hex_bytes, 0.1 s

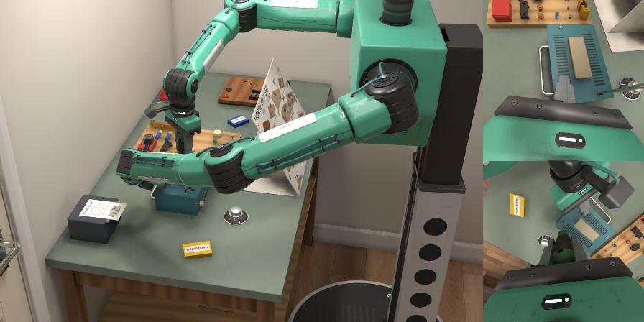R -162 1023 1601, -1 100 0, -60 -1 80, 33. L -230 1164 1646, 33 70 63, 89 1 -46, 0. Base. Camera 1245, 0 55 83, 100 0 0

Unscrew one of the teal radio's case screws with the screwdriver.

8008007CE8067F7885CA3800800800800800800FEE800800800
